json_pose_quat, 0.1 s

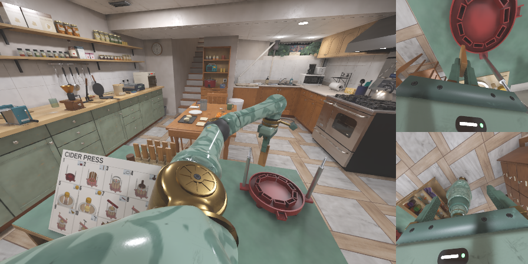R 298 -395 270, 0 1 -100, -57 -82 -1, 110. L 427 644 204, -1 -1 -100, -72 -69 1, 11. Base. Head 86 25. Camera 70 92 563, 6 90 -43, 100 -7 0
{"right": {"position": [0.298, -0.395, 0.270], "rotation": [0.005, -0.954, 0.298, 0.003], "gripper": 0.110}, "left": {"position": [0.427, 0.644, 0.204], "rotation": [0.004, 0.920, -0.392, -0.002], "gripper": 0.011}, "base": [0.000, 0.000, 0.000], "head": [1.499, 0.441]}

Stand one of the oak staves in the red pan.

{"right": {"rotation": [0.006, -0.954, 0.298, 0.004]}, "left": {"position": [0.482, 0.609, 0.192], "rotation": [0.004, 0.902, -0.432, -0.002], "gripper": 0.000}, "head": [1.498, 0.441]}
